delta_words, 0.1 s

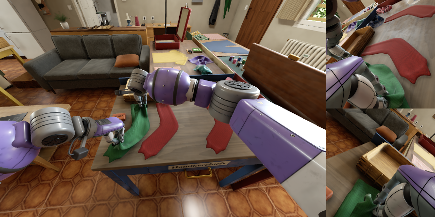R -123 400 437, 0 100 0, -23 0 97, 0, tips 15 37 124, 21 49 125, 5 48 125, -12 47 122. L -175 399 221, 0 100 0, -60 0 -80, 0, tips 14 -35 125, 23 -48 125, 3 -48 126, -13 -47 122. Base. Head -5 45. Camera 1268, 0 71 71, 100 0 0

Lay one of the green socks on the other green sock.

R left 10 down 11 near 1 tipaway 0t504529486i497483492m500492496r500500500 L left 10 down 12 near 1t502478492i497510496m501507496r500499500 B500500500 E500501
